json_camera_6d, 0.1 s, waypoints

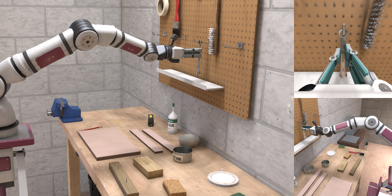R 240 -217 1765, 92 -4 38, 38 22 -90, 12. Camera 697, 1 -97 -24
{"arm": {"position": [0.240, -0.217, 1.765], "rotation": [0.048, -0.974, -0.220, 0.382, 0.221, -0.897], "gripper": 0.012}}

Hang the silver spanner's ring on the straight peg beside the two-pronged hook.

{"arm": {"position": [0.240, -0.214, 1.767], "rotation": [0.059, -0.974, -0.218, 0.385, 0.224, -0.895], "gripper": 0.000}}
